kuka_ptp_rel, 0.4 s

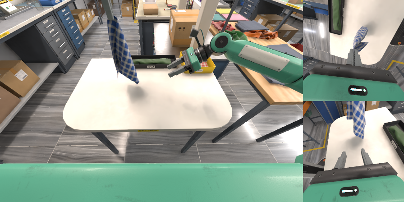R joints 86 52 -81 108 125 -52 -45, 559 -90 167, 0 82 -57, 100 0 0, 48. L joints 136 29 -110 87 119 -89 -36, 606 143 367, 21 0 -98, -98 -2 -21, 2. Torso joints 525. Base. Head 0 52. Camera 130 -1 489, 61 0 -79, 0 -100 0

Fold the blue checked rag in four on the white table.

R: PTP_REL {A1 -1.39, A2 -1.08, A3 0.91, A4 -0.32, A5 0.72, A6 1.79, A7 -0.57}
L: PTP_REL {A1 0.40, A2 -0.44, A3 -0.74, A4 -0.88, A5 0.72, A6 -0.35, A7 8.27}
L: GRIP(0.0)
